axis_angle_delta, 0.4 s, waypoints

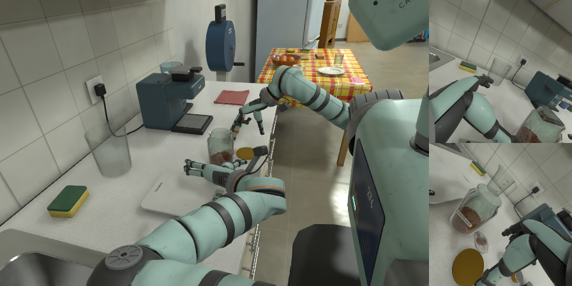R 350 -420 94, 9 1 -100, 99 8 10, 61, tips 13 -11 103, 13 89 104, 5 37 63. L 387 -184 128, 25 -93 -28, -96 -26 0, 81, tips 12 31 89, 18 -110 90, 3 -111 91. Camera 219 335 517, 26 -81 -52, -96 -28 -5

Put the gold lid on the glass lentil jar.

right position: -0.1 0.1 -8.7; rotation: -0.04 1.00 0.00 5.5; gripper: 6.1; thumb: 0.0 0.0 0.0; index: 0.1 0.0 0.0; middle: 0.0 0.0 0.1
left position: 0.0 0.0 0.0; thumb: 0.0 0.0 0.0; index: 0.0 0.0 -0.1; middle: 0.0 0.0 0.0
